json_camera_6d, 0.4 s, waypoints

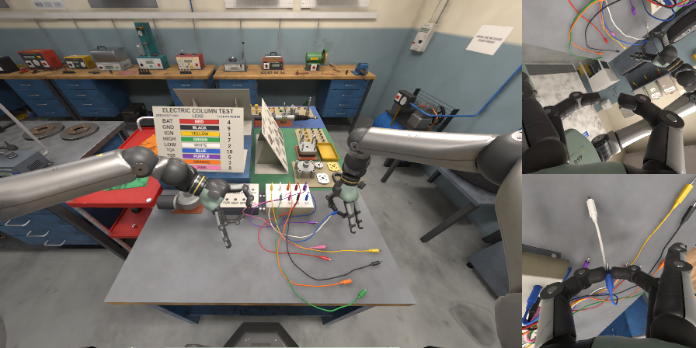R 302 155 690, -7 87 49, 48 46 -75, 4, tips 0 -13 128, 23 88 141, 0 9 130, -23 89 140. L -39 113 520, 83 51 24, 49 -86 15, 22, tips 0 21 129, 23 -103 129, 0 -19 130, -23 -102 130. Base. Head 0 44. Camera 687, 0 -72 -70
{"right": {"position": [0.302, 0.155, 0.690], "rotation": [0.874, -0.185, 0.450, 0.481, 0.462, -0.745], "gripper": 0.004, "thumb": [0.000, -0.013, 0.128], "index": [0.023, 0.088, 0.141], "middle": [0.000, 0.009, 0.130], "ring": [-0.023, 0.089, 0.140]}, "left": {"position": [-0.039, 0.113, 0.520], "rotation": [-0.288, 0.008, 0.958, 0.485, -0.861, 0.153], "gripper": 0.022, "thumb": [0.000, 0.021, 0.129], "index": [0.023, -0.103, 0.129], "middle": [0.000, -0.019, 0.130], "ring": [-0.023, -0.102, 0.130]}, "base": [0.000, 0.000, 0.000], "head": [-0.001, 0.768]}

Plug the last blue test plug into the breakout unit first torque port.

{"right": {"position": [0.204, 0.152, 0.660], "rotation": [0.858, 0.036, 0.512, 0.466, 0.364, -0.807], "gripper": 0.000, "thumb": [0.000, 0.004, 0.116], "index": [0.023, 0.089, 0.139], "middle": [0.000, -0.018, 0.110], "ring": [-0.023, 0.080, 0.144]}, "left": {"position": [-0.040, 0.113, 0.520], "rotation": [-0.287, 0.009, 0.958, 0.485, -0.861, 0.153], "gripper": 0.022, "thumb": [0.000, 0.021, 0.129], "index": [0.023, -0.103, 0.129], "middle": [0.000, -0.019, 0.130], "ring": [-0.023, -0.101, 0.130]}, "base": [0.000, 0.000, 0.000], "head": [-0.003, 0.769]}
